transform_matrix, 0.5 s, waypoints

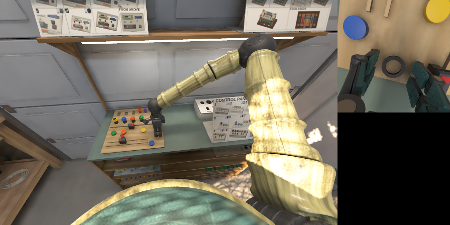R 612 -23 883, 0 0 -100, 100 -7 0, 59. Base. Head -10 44. Camera 131 -15 1518, 71 -12 -69, -17 -98 0
matrix: 0.067 0.998 0.002 0.612 0.998 -0.067 0.002 -0.023 0.002 0.002 -1.000 0.883; gripper: 0.059
base: 0.000 0.000 0.000
head: -0.174 0.767

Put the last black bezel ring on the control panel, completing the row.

matrix: 0.067 0.998 0.002 0.612 0.998 -0.067 0.002 -0.027 0.002 0.002 -1.000 0.869
